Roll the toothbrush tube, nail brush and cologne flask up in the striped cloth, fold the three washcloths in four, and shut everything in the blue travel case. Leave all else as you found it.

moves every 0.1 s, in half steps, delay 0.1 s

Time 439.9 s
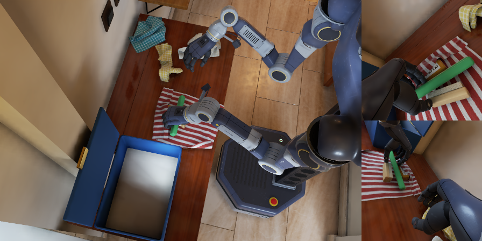C568 R516781421490598484416483448036t515521624i521572625m504572625r488573622l472575610e601771415 L496796368501600500596499473037t514483625i521434625m504428625r487435621l472431610e583771322

Lt501482497i499508498m500504499r500502500
Li500508498
Lt501487497i500506498m500501499r501502500
Lt501494499i500503499m500499500
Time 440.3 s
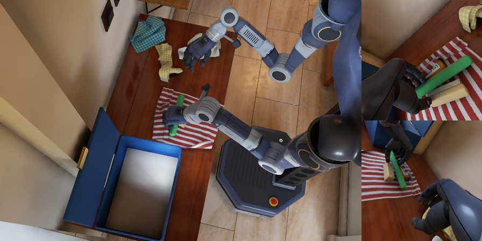C568 R516781421490598484416483448036t515521624i521572625m504572625r488573622l472575610e601771415 L496795368501600500596499473032t515478624i521433625m504431625r487434622l472434610e583771322

hold
Lr500502499
hold
hold
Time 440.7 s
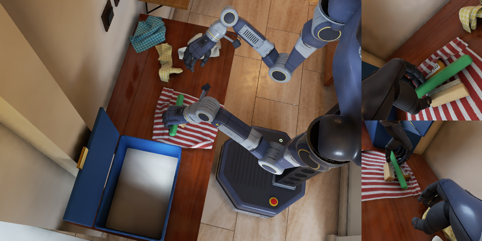C568 R516781421490598484416483448036t515521624i521572625m504572625r488573622l472575610e601771415 L496795368501600500596499473032t515478624i521433625m504430625r488434622l472434610e583771322

Lr500501500
hold
hold
hold
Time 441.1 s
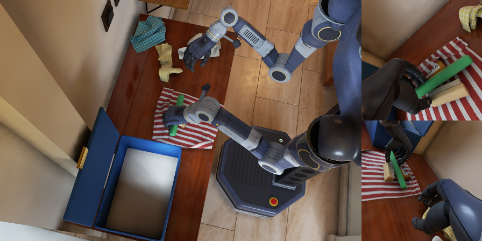C568 R516781421490598484416483448036t515521624i521572625m504572625r488573622l472575610e601771415 L496795368501600500596499473033t515479624i521433625m504430625r488434622l472434610e583771322

hold
hold
hold
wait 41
L501502498
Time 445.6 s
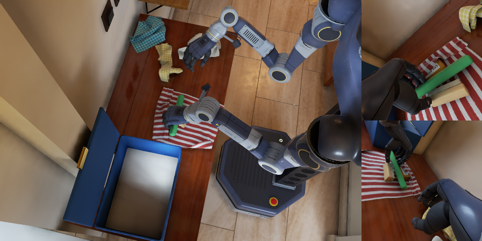C568 R516781421490598484416483448036t515521624i521572625m504572625r488573622l472575610e601771415 L496795368501600500596499473033t515479624i521433625m504430625r488434622l472434610e583771322

L501498498t500496499i500501499m500498500r500499500l500498500
L501496498t500501500i500495500m500495501r500495500l500492500
L503494499t500507500i500489500m500492500r500489500l500487500
L503492499t500509501i500489501m500493501r500490500l500487499
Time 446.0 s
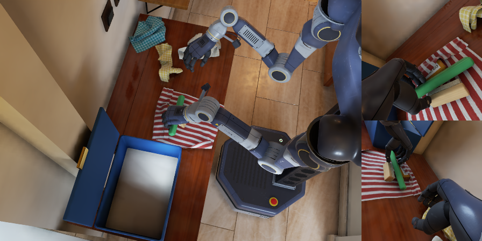C568 R516781421490598484416483448036t515521624i521572625m504572625r488573622l472575610e601771415 L496795368501600500596499473035t515478624i521430625m504426625r488431622l472429610e583771323

L501490498r500491500
L497492488t500503500i500497500m500498500
L496496476
L494498469
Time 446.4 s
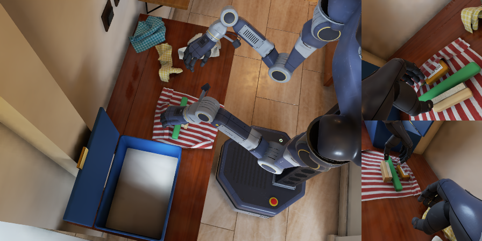C568 R516781421490598484416483448036t515521624i521572625m504572625r488573622l472575610e601771415 L495793366501600500596499473050t515486625i521421625m504421625r488421622l472418609e582771323

L495496472
L497498483
L501500494
hold
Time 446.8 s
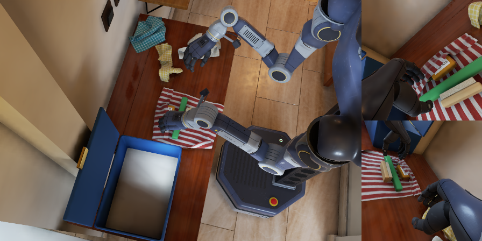C568 R516781421490598484416483448036t515521624i521572625m504572625r488573622l472575610e601771415 L494793361501600500596499473051t515486624i521421625m504420625r488421622l472418609e583771321

hold
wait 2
R486504478498504505500 L496500498501498503500t500494500i500505500m500505500r500505500l500507500
R470510460495506511500 L490502498503498503500
R463514455494506513500 L488502497503498503500i500505500m500505500r500505500
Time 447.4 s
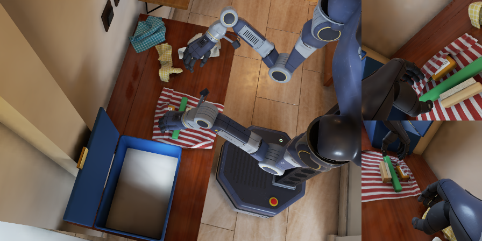C568 R514781419489598483416481450036t515521624i521572625m504572625r488573622l472575610e601771414 L494793361500600500596500473049t515485624i521422625m504421625r488421622l472419609e583771321

R463514455494506513500 L487500499503498503500i500501500m500501500r500503500
R465514456494506513500 L489500500503498503500t501488498i500506499m500503499
R465512456494506513500 L489502500503498503500t500497500i500502500m500501500
R465512456494506513500 L489502500503496503500t501488497i500507499m500504499
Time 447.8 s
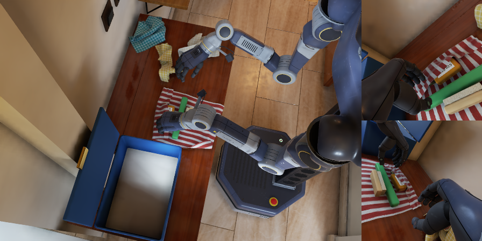C568 R506784409479596479416472454036t515521624i521572625m504572625r488573622l472575610e605772413 L491794361498600502597502475037t515478624i521427625m504426625r488427622l472425609e582771322

R465514456494508513500 L490502498503496503500t499505501i500499501m500501501
R465514456494508513500 L488502497505498504500
R466514454494506513500 L487502499505498504500m500499501
R465512456496506514500 L489502500503498503500
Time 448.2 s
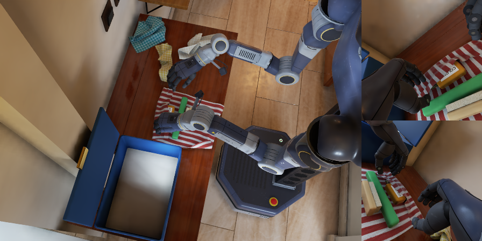C568 R497787399469592476416462460036t515521624i521572625m504572625r488573622l472575610e606772412 L487794361495600505597506477032t515476624i521429625m504428625r488427622l472425609e582771322

R466512458496506514500 L490502498503498503500
R479518473496504509500 L495508498
R493522490 L500514500
R502522496 L502516501
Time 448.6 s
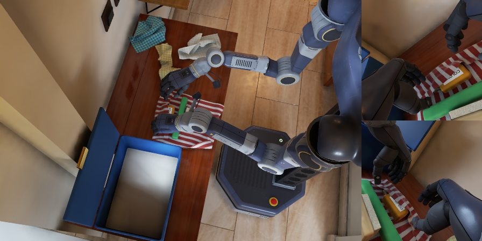C568 R489791391461588475418454465036t515521624i521572625m504572625r488573622l472575610e605772412 L485796361493600507597508478036t515479624i521428626m504428625r488427622l472425609e582771322

R503522499 L503518499
R501524498 L503518499
R499524497 L503516499
R500522496 L502516501
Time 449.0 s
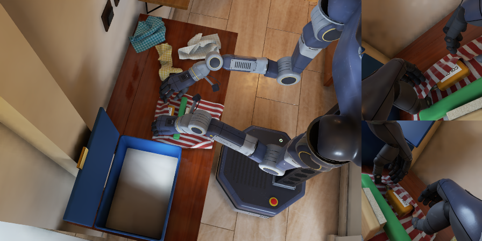C568 R489796390460588475419453465036t515521624i521572625m504572625r488573622l472575610e606772412 L485800361493600507597508479036t515479624i521428626m504428625r488427622l472425609e583771321

R502520496 L502516501
R503512499 L503508499
L503502499
hold
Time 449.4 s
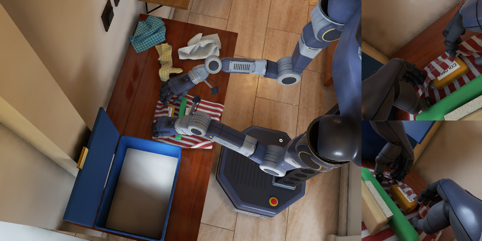C568 R489800390460588475419453465035t515522624i521572625m504572625r488573622l472575610e606772412 L485803361493600507597508478036t515479624i521428626m504428625r488427622l472425609e583771320

hold
R493500501 L496498500502498510500
R485500504t500499500 L488496501505498522500t501500500
R484500506 L486494502505500527500
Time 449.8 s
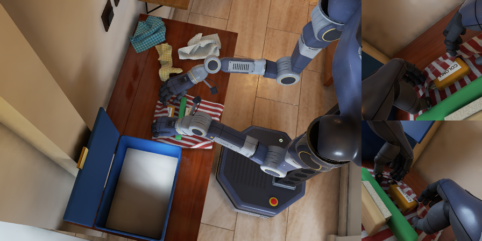C568 R488800390460588475419453465035t515522624i521572625m504572625r488573622l472575610e605772412 L484803361488599508597513479036t515479624i521428626m504428625r488427622l472425609e584772320

R484500506 L484494501505498527500
R482500505t500498500 L484496501506498525500
R484500506t499498500 L486496502506498525500
R484500506 L486496502505498527500t499500500
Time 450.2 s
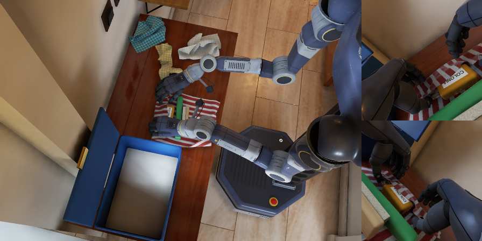C568 R484801391461588475419454465035t516522624i521572625m504572625r488573622l472575610e601771412 L479801362469594512593533481036t516479624i521428626m504428625r488427622l472425609e588772315

R484500506 L486496502504500524500
R481500507 L480498504502500514500
R479500508 L476498504502500505500
R477500507t498499501 L472500503
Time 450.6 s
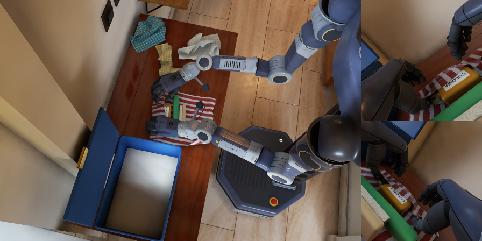C568 R480801393461588475419454465036t516521624i521572625m504572625r488573622l472575610e597770412 L475801363456589515587546483036t515479624i521428626m504428625r488427622l472425609e590772314

R477500507 L472500503
R479500508t497498501 L473500505
R479500508 L473500505
R479500508 L476500504
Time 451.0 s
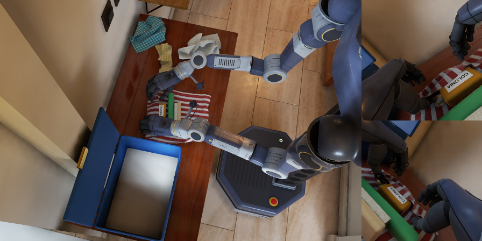C568 R474800395461588475419454465035t516522625i521572625m504572625r488573622l472575610e592769413 L468801364456589515587546483036t515478624i521428626m504428625r488427622l472425609e585772318

R478500510t498498500 L474500504
R478500510 L473500505
R477500507t498498499 L473500505t500501500e478492525
R477500507 L474500504
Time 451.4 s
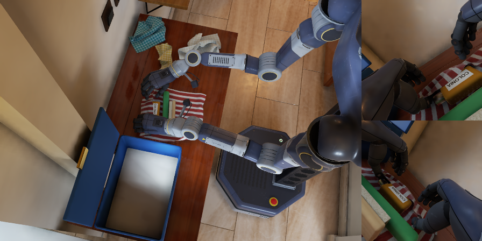C568 R469800397461588475418454465035t515522625i521572625m504572625r488573622l472575610e586767413 L462801365456589515587546483035t515478624i521428626m504428625r488427622l472425609e580771322

R479500508 L476500504
R479500508 L474500504
R481500509t498498500 L476500504
R489498506 L486500502
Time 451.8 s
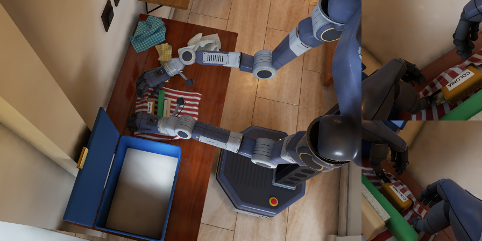C568 R464801398461588475418454465036t515521624i521572625m504572625r488573622l472575610e581765414 L456801366456589515587546483036t516479624i521428626m504428625r488427622l472425609e575769326

Lt498501500
hold
Rt498499501
R499500497
R495500498
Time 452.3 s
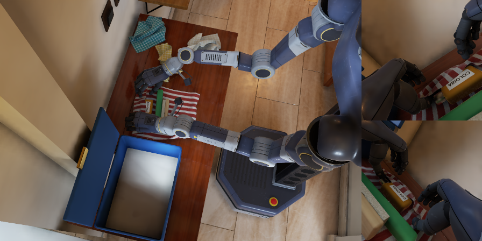C568 R463800399460588475419454465036t514521624i521572625m504572625r488573622l472575610e580764414 L455801367456589515587546483035t516478624i521428626m504428625r488427622l472425609e574768327

R490500498
R488502497t499498500 Lt498501501
R489502495
R489502495
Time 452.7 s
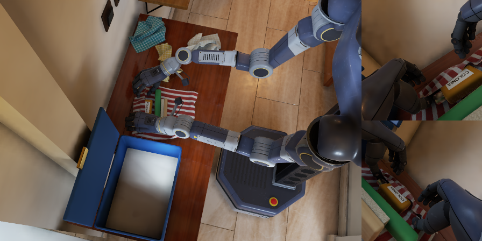C568 R461800399460588475418454465035t514522625i521572625m504572625r488573622l472575610e577763414 L455801367456589515587546483035t515478625i521428626m504428625r488427622l472425609e574768327

R489502495501500498500 Lt498502500
R489502495501500492500
R491502496505502485500
R493502497506502481500t500498500 Lt498503500
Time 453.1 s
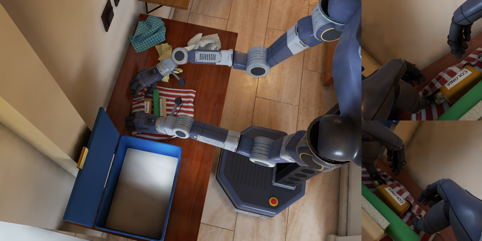C568 R458801398465590476416458465036t514521624i521572625m504572625r488573622l472575610e574760415 L455801367456589515587546483035t515478625i521428626m504428625r488427622l472425609e574768327

R495502498506502483500 L501500498
R496500498504502491500t500499500
hold
hold
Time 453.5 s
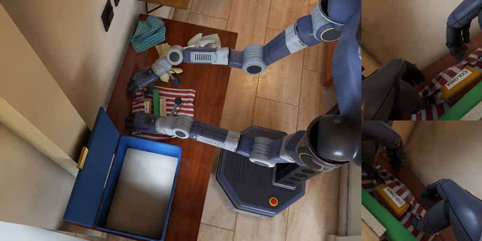C568 R457801398474594480412468465037t515520624i521572625m504572625r488573622l472575610e569757415 L455801367456589515587546483036t514479625i521428626m504428625r488427622l472425609e574768327

R504500502500500500500t500504500i500495500m500496500r500495500l500497500 Lt499503500
R505502502t500505500l500496500
R508502501t500505500i500495500m500495500r500495500l500495500
R508502501t500504500i500494500m500495500r500495500l500495500
R506500501t500504500i500495500m500495500r500495500l500495500
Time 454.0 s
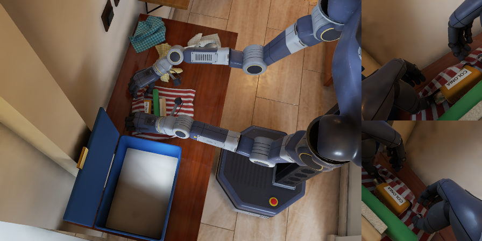C568 R458802398474594480412468465028t515524624i521567626m504568625r488569622l472571610e570758415 L455801367456589515587546483036t514479624i521428626m504428625r488427622l472425609e574768327

R506500501t500504500i500494500m500495500r500494500l500494500 Lt500503500
R508502501t500504500i500494500m500495500r500494500l500494500
R508502501t500504500i500494500m500495500r500494500l500494500
R508502501t500504500i500494500m500495500r500494500l501494500
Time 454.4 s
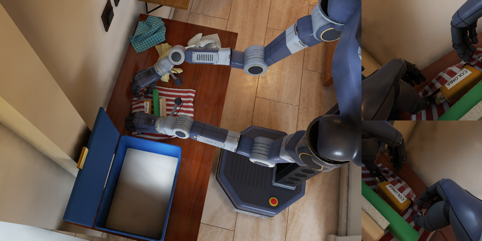C568 R459802399474594480412468465017t515530624i521560626m504562625r488562622l472564610e571759415 L455801367456589515587546483036t515479624i521428626m504428625r488427622l472425609e574768327

R506500501t500503500i500494500m500495500r500494500l501494500 Lt500502500
R506500501t500503500i500494499m500495500r500494500l500494500
R508502501t500504500i500493499m500495500r500494500l500494500
Ri500494499m500495500r500494500l500494500
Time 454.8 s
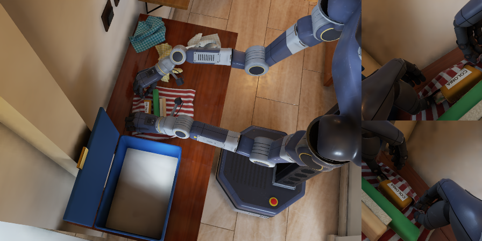C568 R460802399474594480412468465005t515534624i521553626m504556625r488554622l472556610e572760415 L455801367456589515587546483036t515479624i521428626m504428625r488427622l472425609e574768327

R505500502t499503500i500495499m500495500r500494499l500494499
Rt499504500m500495500
Rt499505500m500495500
Rt499505500 Lt500502501
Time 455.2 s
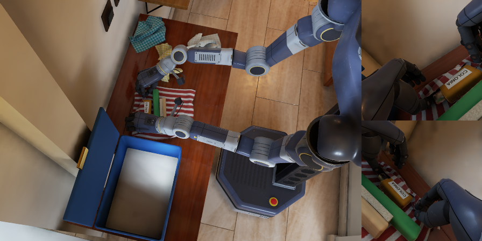C568 R461803400474594480412468465000t516537624i522550626m504550626r488547621l472549609e573760415 L455801367456589515587546483036t515479624i521428626m504428625r488427622l472425609e574768327

Rt500506500i499498499
Rt500509497i499494498m500497498
Rt502520492i498487495m500493496
Rt504531485i498482492m501490495
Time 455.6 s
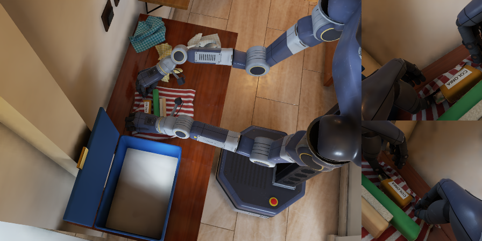C568 R461803400474594480412468465000t515539625i521550625m504548626r488547621l472549609e573760415 L455801367456589515587546483036t515479625i521428626m504428625r488427622l472425609e574768327

Rt504533484i498481491m501490495
hold
hold
hold
